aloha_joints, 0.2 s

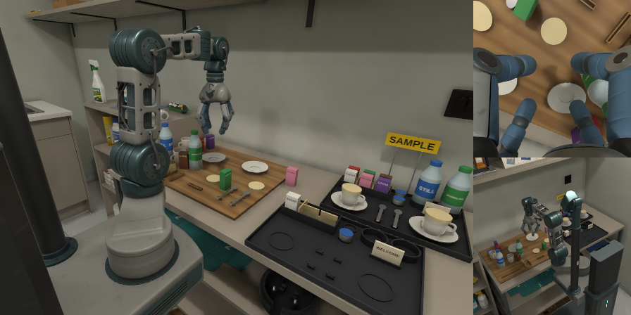R joints -53 47 0 94 4 86 -75, 482 156 1077, 0 0 -100, 24 97 0, 62, tips 0 -37 158, 41 0 158, 0 44 158, -41 0 158. Torso joints 548. Base. Camera -156 -414 1319, 74 55 -39, 60 -80 3
[-0.923, 0.828, -0.006, 1.645, 0.075, 1.502, -1.312, 0.39, 0.000, -0.037, 0.158, 0.041, 0.000, 0.158, 0.000, 0.044, 0.158, -0.041, 0.000, 0.158, 0.548, 0.000, 0.000, 0.000]

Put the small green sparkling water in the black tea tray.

[-0.976, 0.772, 0.062, 1.557, 0.009, 1.523, -1.116, 0.33, 0.000, -0.035, 0.157, 0.036, 0.000, 0.157, 0.000, 0.038, 0.157, -0.036, 0.000, 0.157, 0.548, 0.000, 0.000, 0.000]
